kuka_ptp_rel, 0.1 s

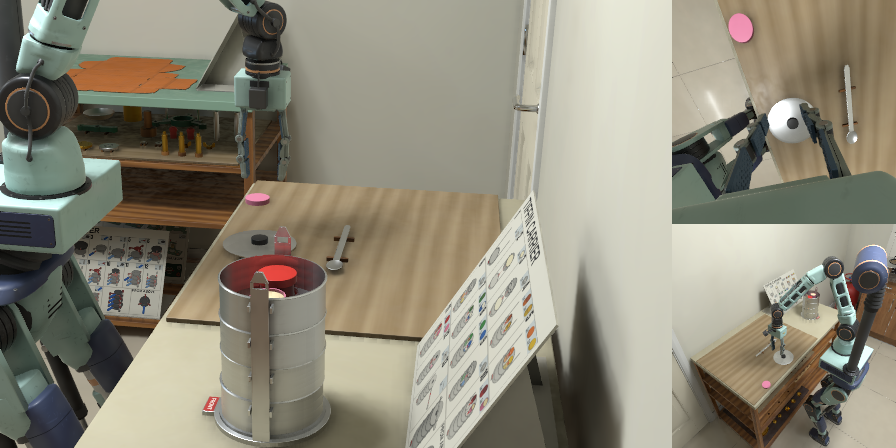R joints -6 18 34 120 -12 45 -44, 351 246 994, -1 3 -100, 100 3 -1, 57. Torso joints 387. Base. Camera 748 -1457 1552, -14 92 -36, 99 16 2

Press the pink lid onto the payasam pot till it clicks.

PTP_REL {A1 -5.27, A2 2.73, A3 -0.82, A4 -2.60, A5 -2.53, A6 0.77, A7 5.72}
